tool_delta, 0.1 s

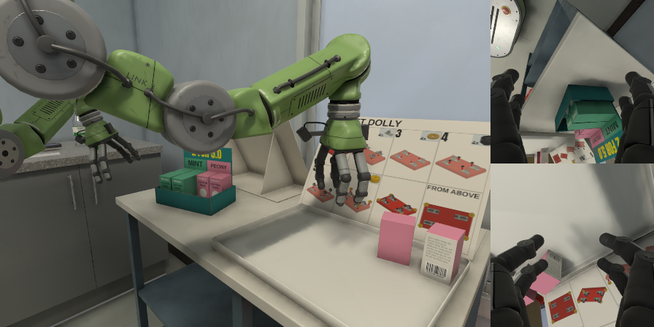R 192 187 554, 2 100 6, -16 -5 99, 68, tips 18 -42 147, 18 42 147, -18 42 147, -18 -42 146. L -393 205 845, 36 93 10, 23 -19 95, 126, tips 19 74 147, 18 -74 146, -18 -74 146, -18 74 147. Base. Camera 320, 0 23 97, 100 1 0

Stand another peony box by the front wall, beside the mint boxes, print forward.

R453459500502500538501t500501500i500500500m500500500r500500500 L500500500500500500499t499500499i500500501m500500500r500500500 B500500500
